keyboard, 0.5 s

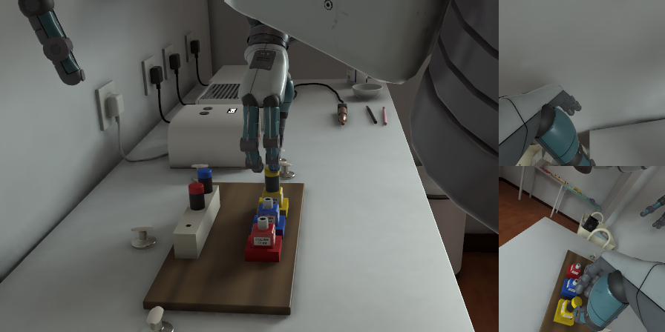R 19 301 831, -1 100 -4, -33 -4 -94, 25, tips 19 35 153, 33 78 154, 8 84 154. L -244 98 523, 0 100 0, 97 0 23, 119, tips 22 14 152, 30 -130 154, 6 -130 154. Camera 408, -2 35 93, 100 4 0

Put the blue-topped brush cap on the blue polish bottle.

R> a36 r12 w3 q35 j1 z9 index 0 1 0 middle 1 -1 0
